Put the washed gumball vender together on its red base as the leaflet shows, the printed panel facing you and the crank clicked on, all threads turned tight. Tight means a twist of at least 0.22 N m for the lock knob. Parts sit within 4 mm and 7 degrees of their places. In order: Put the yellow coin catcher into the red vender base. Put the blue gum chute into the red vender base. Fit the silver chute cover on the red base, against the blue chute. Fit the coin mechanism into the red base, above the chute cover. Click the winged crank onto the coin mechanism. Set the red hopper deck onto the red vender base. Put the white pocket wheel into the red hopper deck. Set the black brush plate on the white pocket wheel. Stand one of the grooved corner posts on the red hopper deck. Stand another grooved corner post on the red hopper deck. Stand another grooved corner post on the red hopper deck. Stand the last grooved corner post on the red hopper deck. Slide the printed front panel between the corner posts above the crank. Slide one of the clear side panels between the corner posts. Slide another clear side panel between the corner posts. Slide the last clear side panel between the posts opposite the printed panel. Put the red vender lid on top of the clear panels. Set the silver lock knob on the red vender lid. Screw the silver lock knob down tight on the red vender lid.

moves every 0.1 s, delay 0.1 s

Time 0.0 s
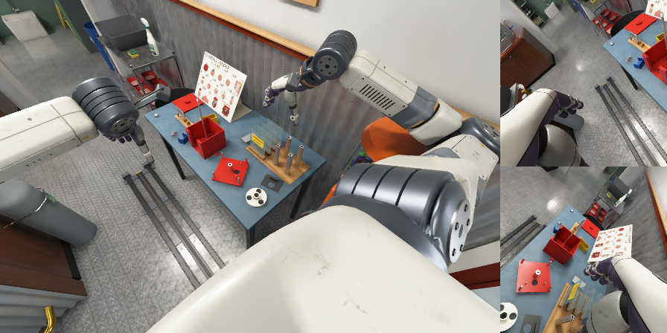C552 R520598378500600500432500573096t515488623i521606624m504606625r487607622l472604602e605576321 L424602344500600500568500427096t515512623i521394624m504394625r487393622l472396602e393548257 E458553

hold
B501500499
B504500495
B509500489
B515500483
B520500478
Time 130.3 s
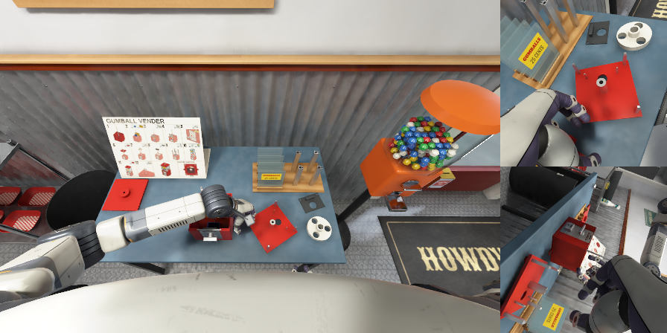C555 R539678274501535594400500501007t515531625i515563626m506543574r490540566l479539560e621605253 L493681309500593463443470424044t515481624i523422625m506423625r490460566l479461559e404618276 E500556

L515507504505480495500
L513507504506480495500
L513507503507480495500e512514477
L513507503507480495500
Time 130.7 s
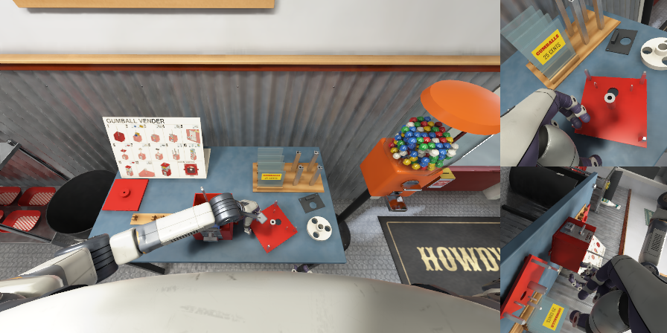C555 R539678274501535594400500501007t515531625i515563626m506543574r490540566l479539560e621605253 L501684312516594469466475409046t515484624i523422626m506423625r490460566l479461559e410624269 E500556

L513506503506480495500
L512507502506480495500
L511506502506480495500
L511506502506481495500
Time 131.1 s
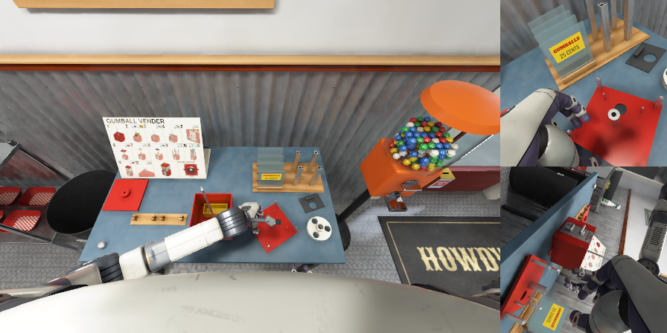C555 R539678274501535594400500501007t515531625i515563626m506543574r490540566l479539560e621605253 L507687314529594483491485402046t515484624i523422626m506423625r490460566l479461559e416630260 E500556

L511506502506480495500
L511506502506480495500
L512507502506480495500e526508475
L512506502507480495500e527507478
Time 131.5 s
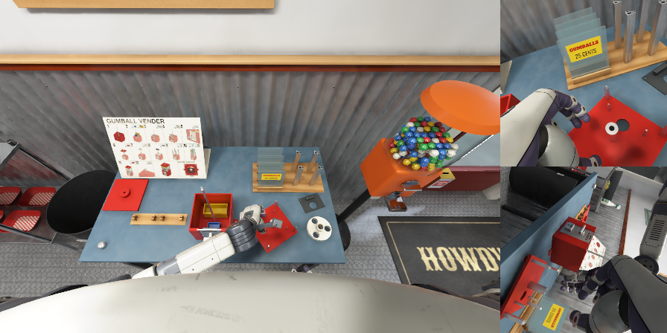C555 R539678274501535594400500501007t515531625i515563626m506543574r490540566l479539560e621605253 L511689315537593499516492402046t515484624i523422626m506423625r490460566l479461559e425634249 E500556

L512506502506480495500
L511506502506480495500
L511506502505482495500
L509505501505485496500
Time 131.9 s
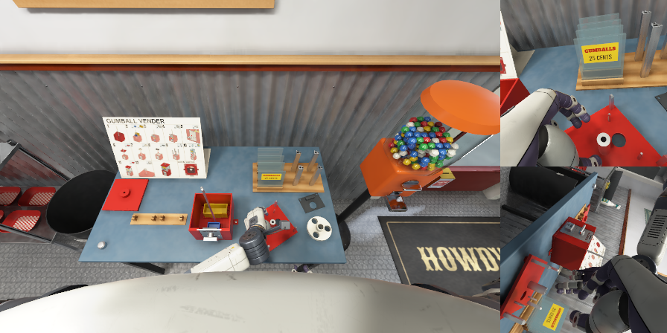C555 R539678274501535594400500501007t515531625i515563626m506543574r490540566l479539560e621605253 L516691317542589516541498409046t515484624i523422626m506423625r490460566l479461559e436636241 E500556

L506503501503490497500
L503502500502494499500
hold
hold
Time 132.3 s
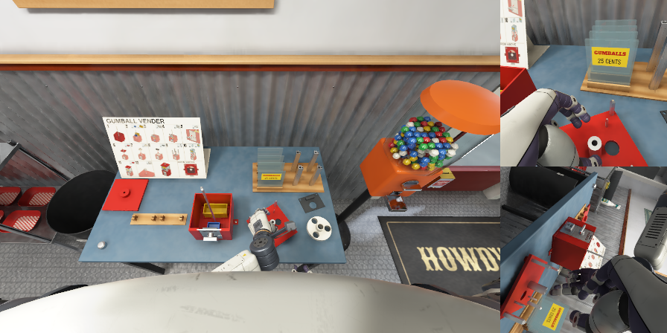C555 R538678274501535594400500501007t515531625i515563626m506543574r490540566l479539560e620605253 L518693318542587527554500416046t515484624i523422626m506423625r490460566l479461559e444637238 E500556

hold
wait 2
L500499500
hold
hold
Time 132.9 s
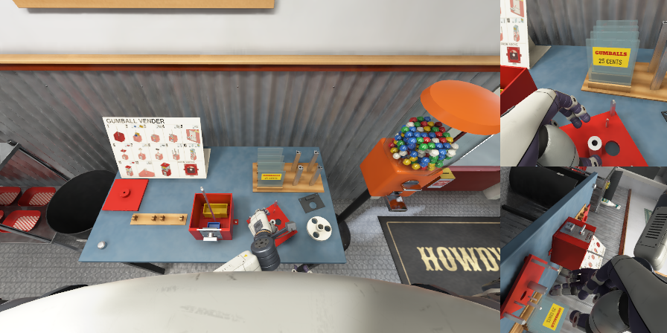C555 R539678274501535594400500501007t515531625i515563626m506543574r490540566l479539560e621605253 L518693318542587527555500416046t515484624i523422626m506423625r490460566l479461559e444637237 E500556

hold
L501506501
L502512502
L503517503
L504519503500501500500
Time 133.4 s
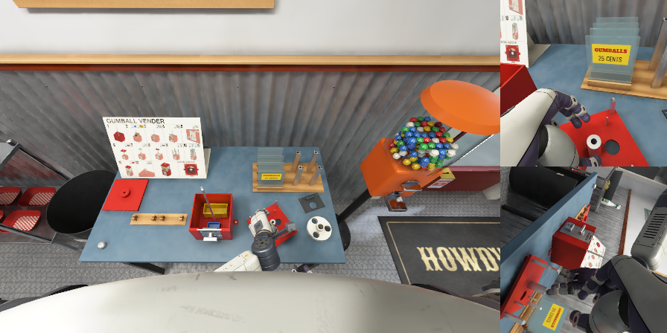C555 R539678274501535594400500501007t515531625i515563626m506543574r490540566l479539560e621605253 L519696318542587527555500416046t515484624i523422626m506423625r490460566l479461559e445637238 E500556

L504518503
L503514502
L502507501
hold
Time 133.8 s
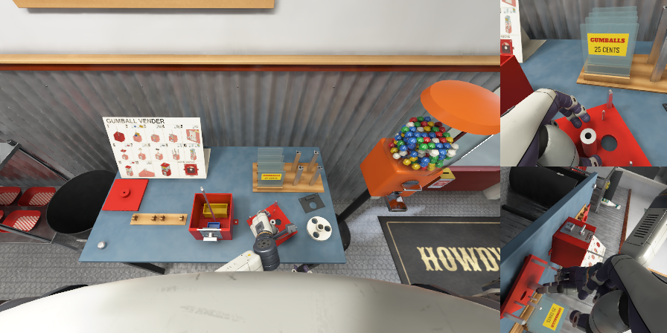C555 R538678274501535594400500501007t515531625i515563626m506543574r490540566l479539560e621605253 L520702319542587527554500416046t515484624i523422626m506423625r490460566l479461559e447636240 E500556

L500500500
Lt500495500i500506500m500505500
hold
Li500506500m500505500
Lt500496500i500506500m500505500
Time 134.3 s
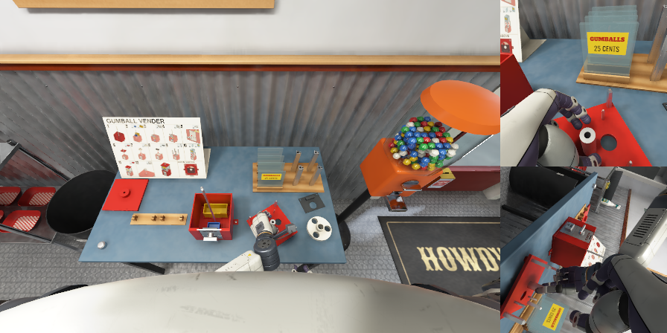C555 R539678274501535594400500501007t515531625i515563626m506543574r490540566l479539560e621605253 L520702319542587527554500416039t515480624i523427626m506426625r490460566l479461559e448636240 E500556

Lt500496500i500506500m500505500
Lt500496500i500506500m500505500
Lt500496500i500506500m500505500
Lt500496500i500506500m500505500
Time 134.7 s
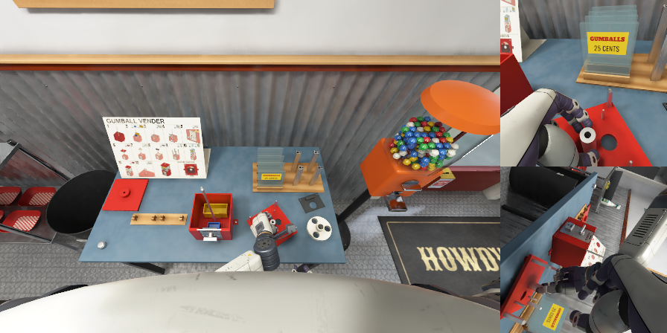C555 R539678274501535594400500501007t515531625i515563626m506543574r490540566l479539560e621605253 L520702319542587527554500416028t515476624i523434626m506432625r490460566l479461559e448636240 E500556

Lt500496500i500507500m500505500
Lt500495500i500507500m500505500
Lt500495500i500502499m500505500
Lt499500500m500505500
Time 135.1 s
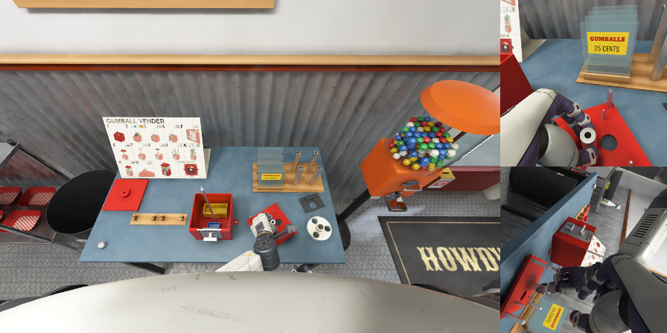C555 R539678274501535594400500501007t515531625i515563626m506543574r490540566l479539560e621605253 L520702319542587527554500416018t515472625i524440627m506438625r490460566l479461559e448636240 E500556

Lt500498500i500505499m500501500
Lt501492498i499508498m500503498r500500499l500500499
Lt501485496i498510498m500505497r500500497l500500497
Lt502481494i498511496m500507496
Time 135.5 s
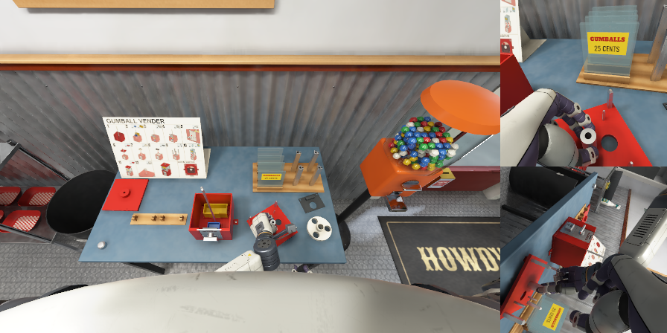C555 R539678274501535594400500501007t515531625i515563626m506543574r490540566l479539560e621605253 L520702319542587527554500416016t515472625i524441626m506441626r490460566l479461559e448636240 E500556

Lm500506497r500500497l501500497
Li498511496m500507497r500500497
L500499500l500500498
L500494500r500500497l500500498
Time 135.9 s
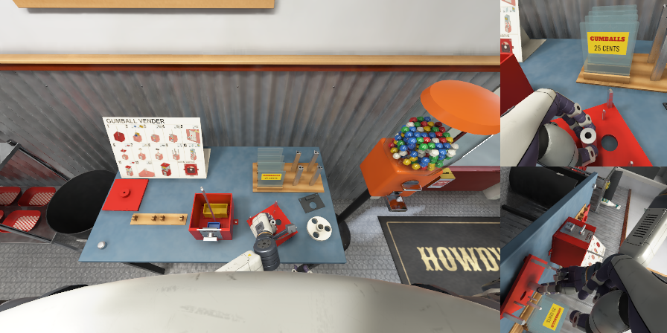C555 R539678274501535594400500501007t515531625i515563626m506543574r490540566l479539560e621605253 L520702319542587527554500416014t515470624i525442626m506441625r490460562l479460556e448636240 E500556

L500487500e494500500
L498477499500504500500r500499497l500499498
L495469497500509500500
L491463495500515500500
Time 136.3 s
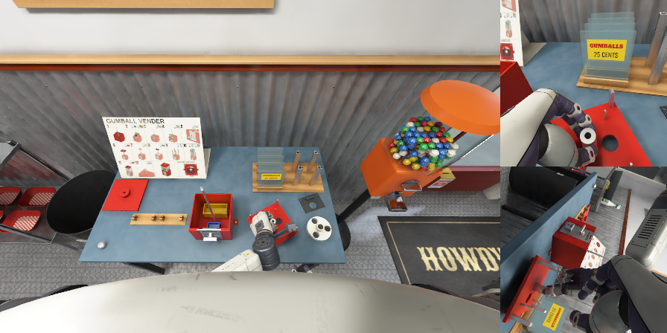C555 R538678274501535594400500501007t515531625i515563626m506543574r490540566l479539560e620605253 L520698319542587526553500415014t514470624i525442626m507441625r490460559l479460553e446637240 E500556

L489460494500519499500t503482495r500499498l500499498e457497506
L488459494500521499500e453494513
L489459494500522500500e454492519
L489459494500522500500t504482495r499498499e456489522
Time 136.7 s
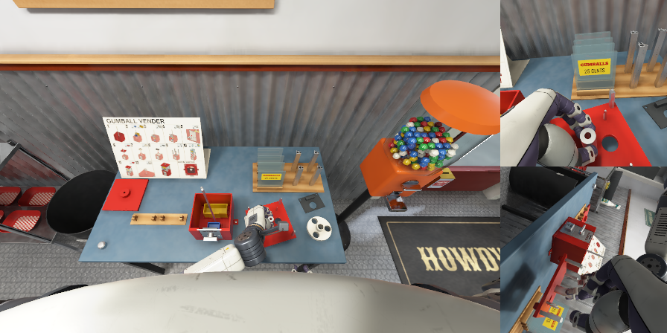C555 R539678274501535594400500501007t515531625i515563626m506543574r490540566l479539560e621605253 L516682316548587514529500404014t514470625i525442626m507441625r490459556l478459551e431636241 E500556

L489459493500522500500e457486526
L489459493500521499500e459483529
L489459493500522499500
L488459494500522500500
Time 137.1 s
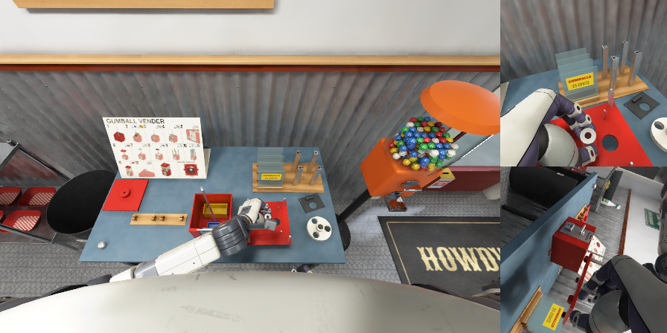C555 R539678274501535594400500501007t515531625i515563626m506543574r490540566l479539560e620605253 L512668313550587502505500400014t515470625i525442626m507441625r490457556l478459551e414631250 E500556

L489460494500522500500
L489459494499521500500
L489458494499522499500
L489460495499522500500e471465536
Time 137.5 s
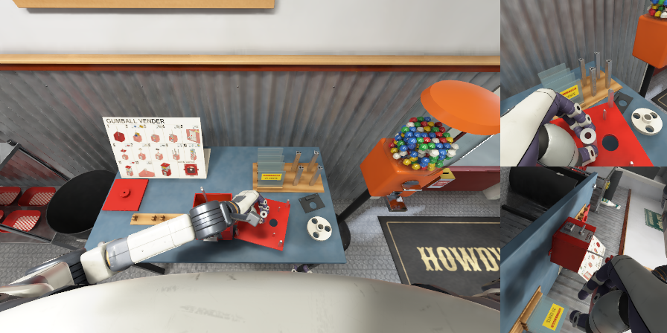C555 R539678274501535594400500501007t515531625i515563626m506543574r490540566l479539560e621605253 L507650309548587486473500404014t515470625i525442626m507441625r490457556l478459551e401622262 E500556

L488461496500522500500e473463535
L485464499500521500500e475461531
L483467501500521499500
L481469504499522499500
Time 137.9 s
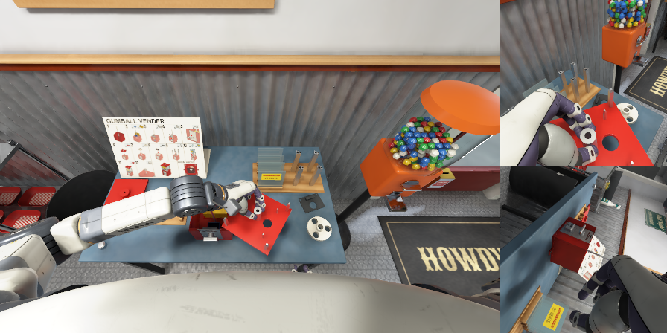C555 R538678274501535594400500501007t515531625i515563626m506543574r490540566l479539560e620605253 L502636307542587474446500416014t515470625i525442626m507441625r490457556l478459551e391609274 E500556

L480472506499522500500
L477475510499521500500
L475478513500521500500
L472482516500521500500
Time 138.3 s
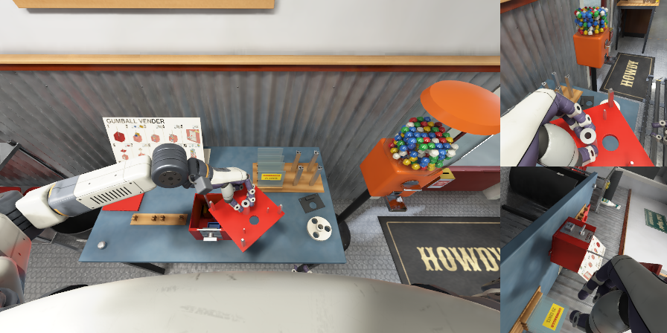C555 R539678274501535594400500501007t515531625i515563626m506543574r490540566l479539560e620605253 L494626308532587462424500434014t515470625i525442626m507441625r490457556l478459551e383594282 E500556

L470484517500521500500
L468487519499521500500
L467488520499521500500
L466490521499522500500t504482494i497512496
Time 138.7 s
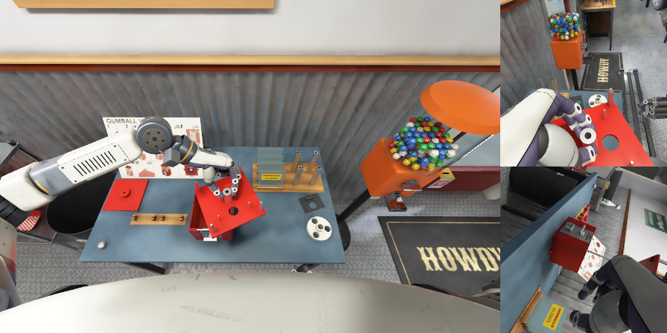C555 R539678274501535594400500501007t515531625i515563626m506543574r490540566l479539560e620605253 L483621313522587456411499455014t515470625i525442626m507441625r490457556l478459551e380586284 E500556

L465490521500522500500
L466491520500522499500
L467492519500521500500
L474497515500517500500
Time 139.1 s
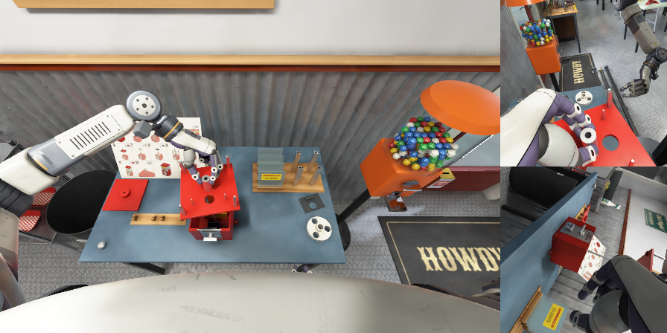C555 R539678274501535594400500501007t515531625i515563626m506543574r490540566l479539560e620605253 L468617322508587451401500485014t516470625i524441627m506441625r490457556l478459551e381584288 E500556

L481503511500512501500
L491509506
L497510502
L500507500
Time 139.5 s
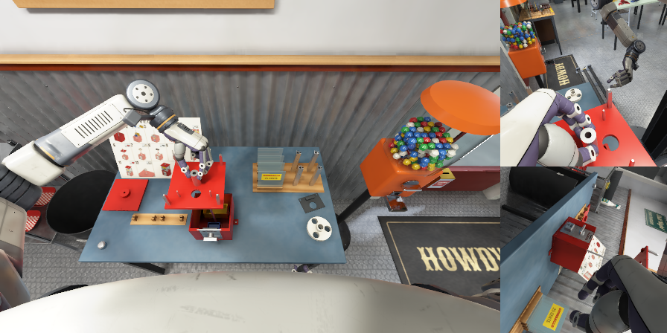C555 R539678274501535594400500501007t515531625i515563626m506543574r490540566l479539560e621605253 L461619325500587450400500499014t516470625i524441627m506441625r490457556l478459551e384583291 E500556

L500503500500500500500
hold
hold
hold
L500500500501501499500
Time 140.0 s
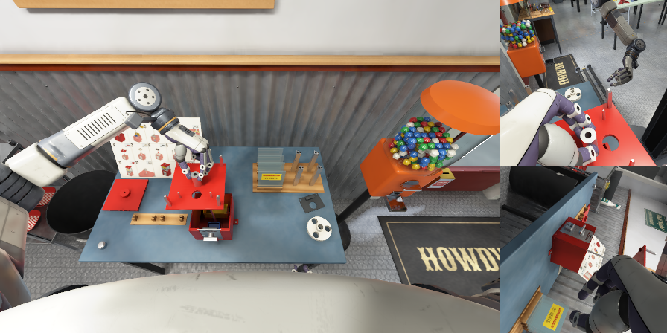C555 R539678274501535594400500501007t515531625i515563626m506543574r490540566l479539560e621605253 L461620326500587450400500499014t516470625i524441627m506441625r490457556l478459551e384584291 E500556

L501500500502502498500
L501501500502502497500
L501500500502502497500
hold
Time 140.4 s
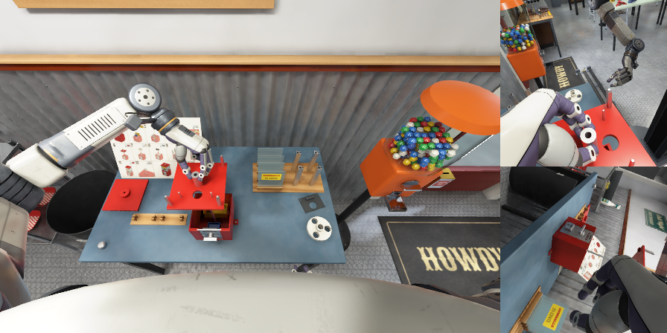C555 R539678274501535594400500501007t515531625i515563626m506543574r490540566l479539560e621605253 L461621326501588452400502501014t516470625i524441627m506441625r490457556l478459551e384584291 E500556

hold
L500500500
hold
hold
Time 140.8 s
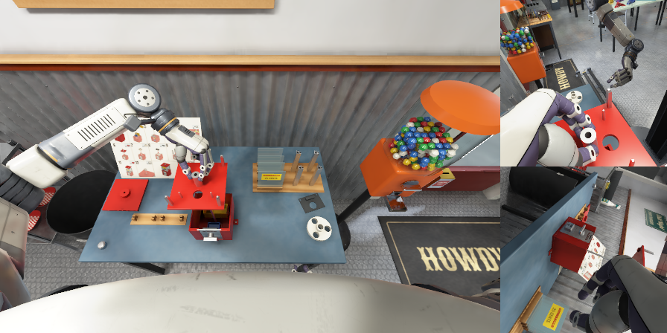C555 R539678274501535594400500501007t515531625i515563626m506543574r490540566l479539560e621605253 L461621326502588453400504502014t516470625i524441627m506441625r490457556l478459551e384585290 E500556

hold
L500501500
L500502500
L500504500
L500504500
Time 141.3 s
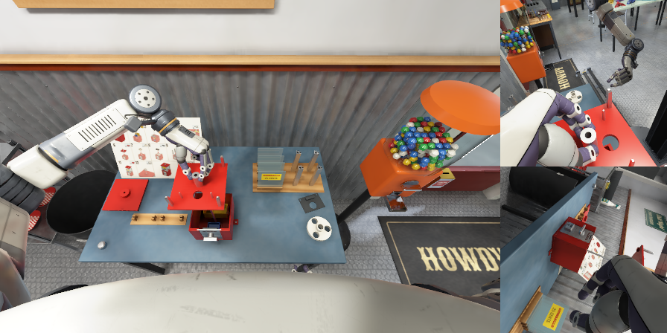C555 R539678274501535594400500501007t515531625i515563626m506543574r490540566l479539560e621605253 L461622326502588453400504502014t516470625i524441627m506441625r490457556l478459551e384585290 E500556

L500505500501501500500
L500505500
L500505500
L500505500
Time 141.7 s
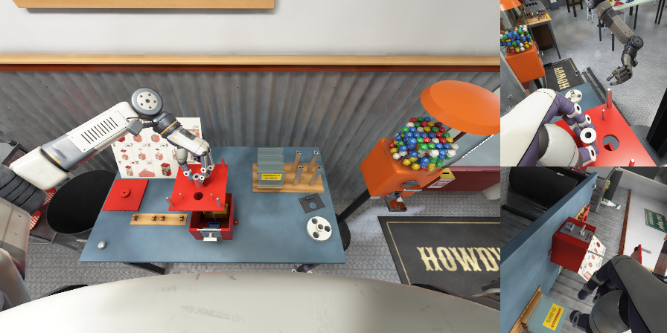C555 R539678274501535594400500501007t515531625i515563626m506543574r490540566l479539560e621605253 L461624326502588453400504503014t516470625i524441627m506441625r490457556l478459551e384586290 E500556

L500505501t502482495m499506498
L500505501
L500499500
hold
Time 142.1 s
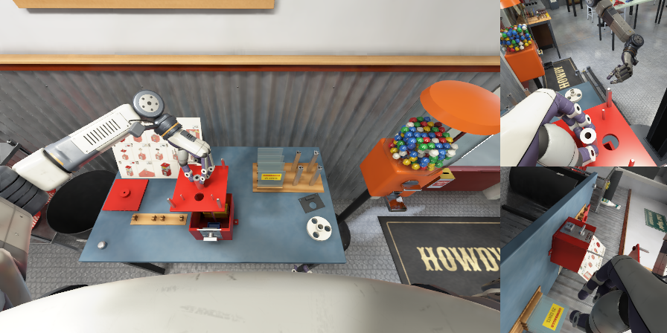C555 R539678274501535594400500501007t515531625i515563626m506543574r490540566l479539560e620605253 L461626326502588453400504503014t515470625i524441626m506442625r490457556l478459551e385586290 E500556

hold
hold
hold
hold
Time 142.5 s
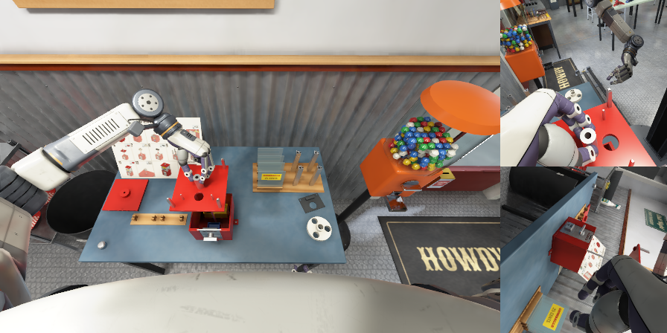C555 R539678274501535594400500501007t515531625i515563626m506543574r490540566l479539560e621605253 L461625326502588453400504503014t515470625i524441626m506442625r490457556l478459551e384586290 E500556

L500497500
L500495500
L500493500
L500494500
hold
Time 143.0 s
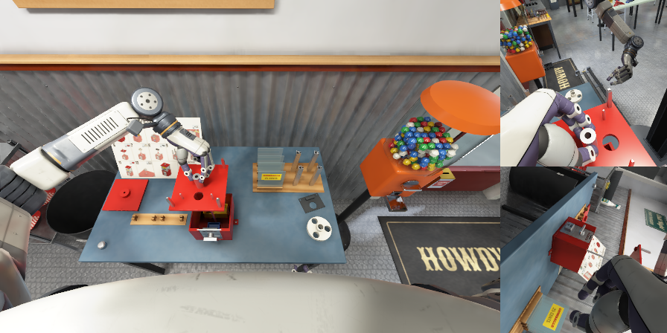C555 R539678274501535594400500501007t515531625i515563626m506543574r490540566l479539560e621605253 L461623326502588453400504503014t515470625i524441626m506442625r490457556l478459551e384586290 E500556

hold
hold
hold
L500500500
L500501499500499500500
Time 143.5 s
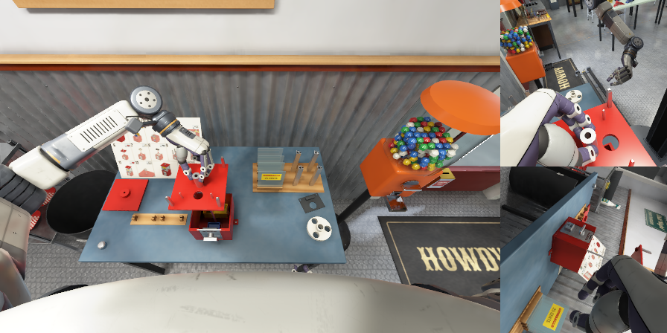C555 R539678274501535594400500501007t515531625i515563626m506543574r490540566l479539560e621605253 L461623326502588453400504503014t515470625i524441626m506442625r490457556l478459551e384586290 E500556

L501503499501499500500
L500505499
L500505499
L500505500500499500500
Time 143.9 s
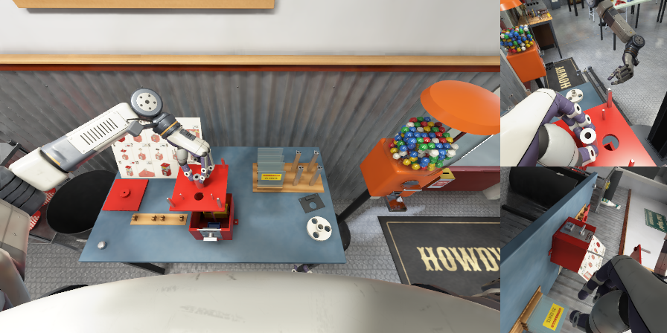C555 R539678274501535594400500501007t515531625i515563626m506543574r490540566l479539560e621605253 L461624326502589454400504502014t515470625i524441626m506442625r490457556l478459551e384586290 E500556

L501505500
L500505500
L500504500
L500503500
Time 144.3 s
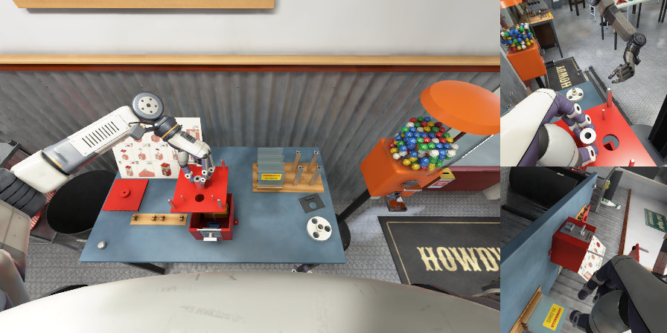C555 R539678274501535594400500501007t515531625i515563626m506543574r490540566l479539560e621605253 L461626326503589454400504502014t515470625i524441626m506442625r490457556l478459551e384587289 E500556

hold
hold
hold
L500507500
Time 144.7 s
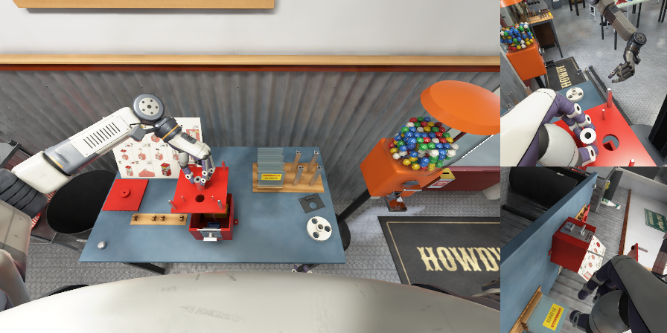C555 R539678274501535594400500501007t515531625i515563626m506543574r490540566l479539560e621605253 L461627326503589454400504502014t515470625i524441626m506442625r490457556l478459551e384587289 E500556

L500516500
L500529500
L500536500
L500541500
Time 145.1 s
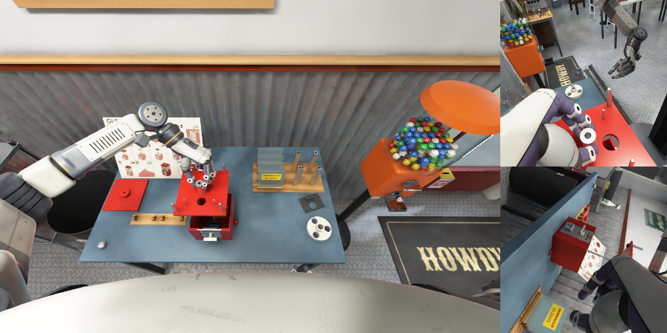C555 R539678274501535594400500501007t515531625i515563626m506543574r490540566l479539560e620605253 L461633326502589454400504502014t515470625i524441626m506442625r490457556l478459551e385589288 E500556

L500542500
L500543500e510514499
L500543500e510513500
L500542500e511513500
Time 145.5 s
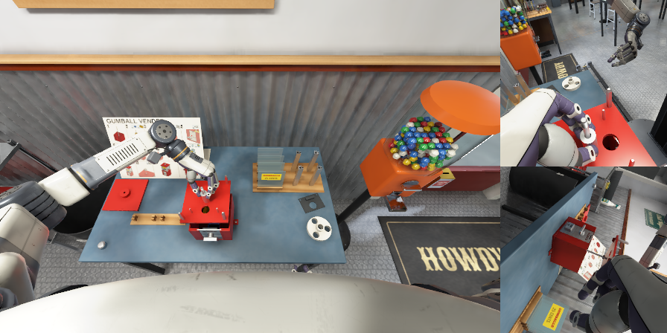C555 R539678274501535594400500501007t515531625i515563626m506543574r490540566l479539560e620605253 L461651326503589454400504502014t515470625i524441627m506442625r490457556l478459551e388596287 E500556

L500540500
L500533500
L500526500501501500500
L500513500
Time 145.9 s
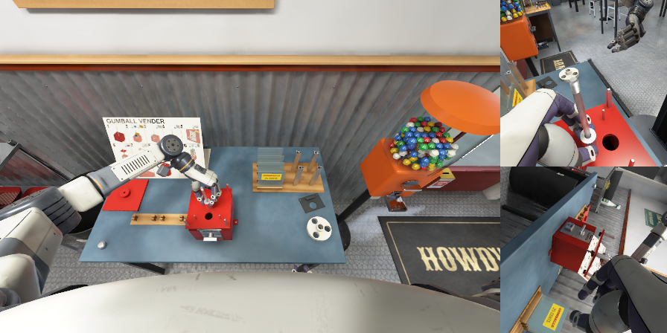C555 R539678274501535594400500501007t515531625i515563626m506543574r490540566l479539560e621605253 L461666326503589454400504502014t515470625i524441627m506442625r490457556l478459551e393601287 E500556

L500505500
hold
hold
hold
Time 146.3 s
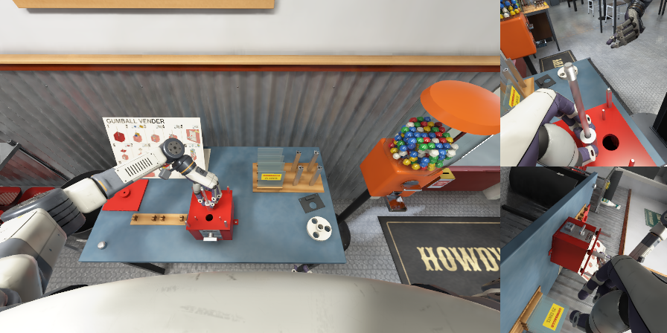C555 R539678274501535594400500501007t515531625i515563626m506543574r490540566l479539560e621605253 L461668326502589454400504503014t515470625i524441627m506442625r490457556l478459551e394602287 E500556

hold
L500500500
L500501500
L500503500t502482494
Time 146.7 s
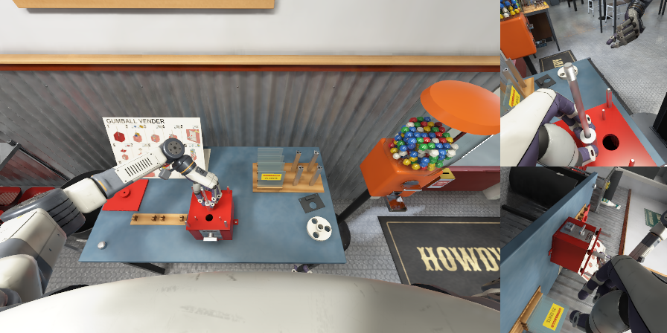C555 R539678274501535594400500501007t515531625i515563626m506543574r490540566l479539560e620605253 L461668326502589454400504502014t515470625i524441627m506442625r490457556l478459551e394602287 E500556

L500504500
L500505500
L500505500
L500505500
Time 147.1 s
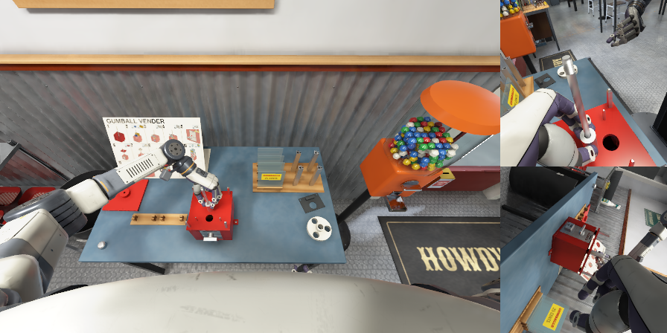C555 R539678274501535594400500501007t515531625i515563626m506543574r490540566l479539560e621605253 L461670326502589454400504502014t515470625i524441627m506442626r490457556l478459551e395603287 E500556

L500504500
L500503500
hold
hold
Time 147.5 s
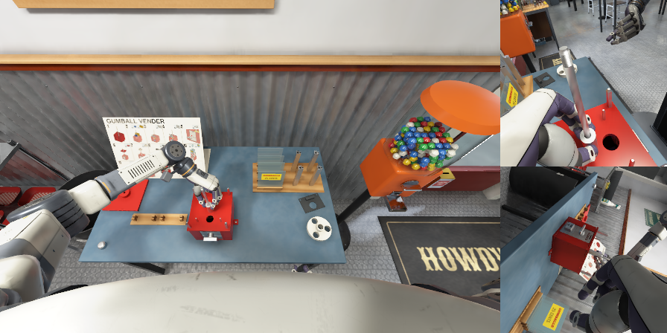C555 R539678274501535594400500501007t515531625i515563626m506543574r490540566l479539560e620605253 L461672326502589454400504502014t515470625i524441627m506442626r490457556l478459551e396604287 E500556

hold
L500500500t501491498i499506498m500503499
Lt500499500i500500501m500501500
Lt500502500i500498500m500498500
Lt500504500i499496500m500496500
Lt500509499i500486498m500488499r500501502l500501501
Lt500510499i499486498m500488499r501503503l501502505
Lt500504500i500492499m500492500r500502506l500501504
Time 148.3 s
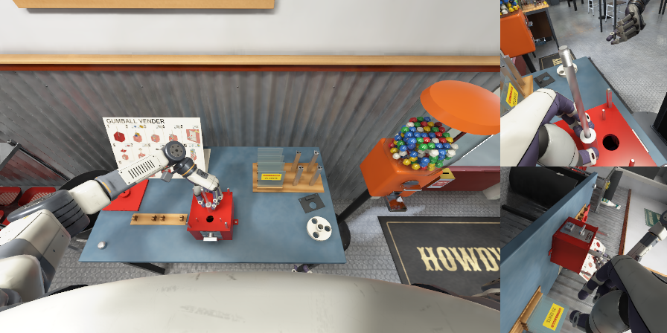C555 R539678274501535594400500501007t515531625i515563626m506543574r490540566l479539560e620605253 L461672326502589454400504502024t515475625i524435627m506436626r490457556l478459551e396604287 E500556

Lt500499500i500499500r500501504l500501503
Ll500501504
Lr500500502l501501504
Lm501500500r500500502
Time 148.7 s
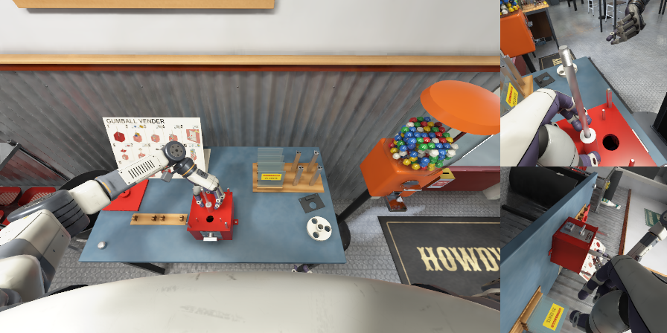C555 R539678274501535594400500501007t515531625i515563626m506543574r490540566l479539560e620605253 L461672326502589454400504502036t515479624i524428626m506428625r490460561l478461556e396604287 E500556

Lr500500502
Lr500500502l500500501
Rt500495500i500504500 L500499500r500500502
R501500502498503501500t500483500i500516500 L500494503r500500502
R503501505496507503500t500481500i500519500 L499487507
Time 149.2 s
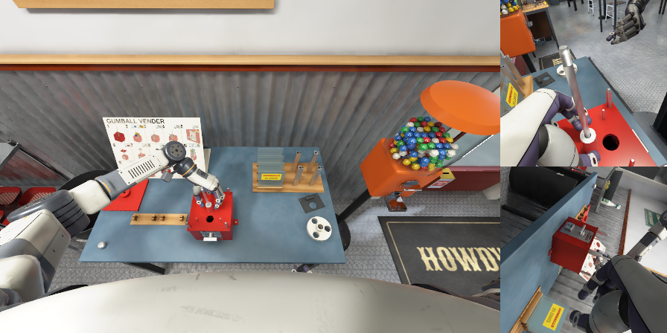C555 R539678274501535594400500501009t515530625i515564626m506543574r490540566l479539560e620605253 L461672326502589454400504502035t515478624i524428626m507428625r490460565l478461559e396604287 E500556

R505502508493511505500 L498479513
R506504510491514507500i500506499 L494475518
R507504511489516508500 L485479524
R507505511489517508500 L474488528
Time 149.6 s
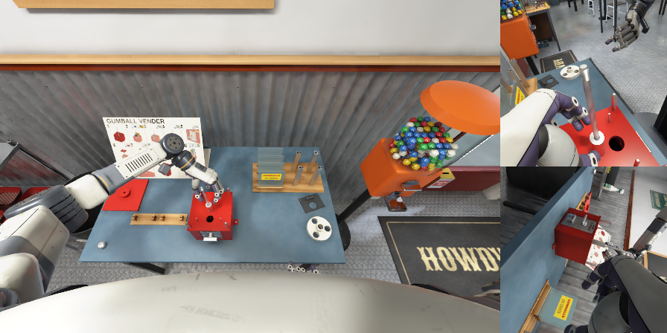C555 R540679277510543590401495514036t515512625i515582626m506543574r490540566l479539560e620606252 L460665330502589455400504503035t515478624i524428626m507428625r490460566l478461559e396601289 E500556

R507504512489517508500 L463496531
R507504513489517508500 L455499531e506487516
R507504513489517508500 L451500519
R508505513489517508500 L449500503500500501500
